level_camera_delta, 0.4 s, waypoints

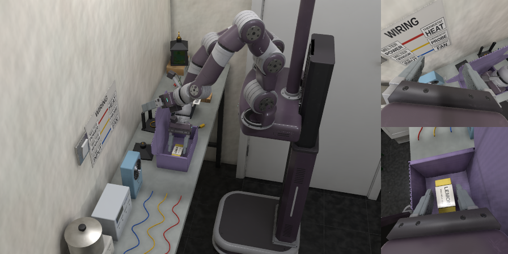R -59 1332 1439, -14 77 -62, -97 0 22, 56. L -139 1033 1363, -77 56 31, 58 40 71, 94. Base. Camera 1382, 0 64 77, 100 0 0

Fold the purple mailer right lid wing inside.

R506442510 L500500500500500500500 B500500500
